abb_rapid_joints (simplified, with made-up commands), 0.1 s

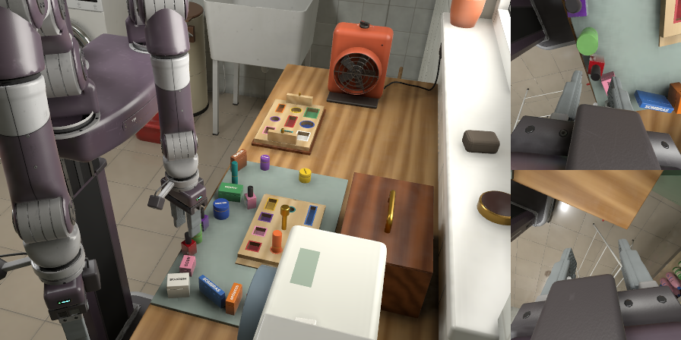R joints 58 31 25 111 0 13 -93, 234 -470 1062, 0 0 -100, 57 -82 0, 60. L joints -57 46 39 87 -1 8 124, 247 -103 949, 0 1 -100, 92 -40 0, 37. Torso joints 924. Base. Camera 635 -853 1722, -23 77 -60, 95 30 1
T_ROB_R: MoveAbsJ [58.2,31.0,25.3,110.7,0.1,12.8,-93.3], v10, fine, tool0;
T_ROB_R: g_MoveTo 60.0;
T_ROB_L: MoveAbsJ [-57.3,46.0,39.3,87.1,-0.6,7.8,124.4], v10, fine, tool0;
T_ROB_L: g_MoveTo 37.5;
Set_torso [924.4];
Set_base [0.0,0.0,0.0];

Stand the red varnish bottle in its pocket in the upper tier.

T_ROB_R: MoveAbsJ [58.2,31.1,25.3,110.6,0.1,12.8,-93.3], v10, fine, tool0;
T_ROB_L: MoveAbsJ [-57.4,51.1,39.4,83.2,-0.8,6.6,125.2], v300, fine, tool0;
Set_base [-0.1,0.0,0.0];
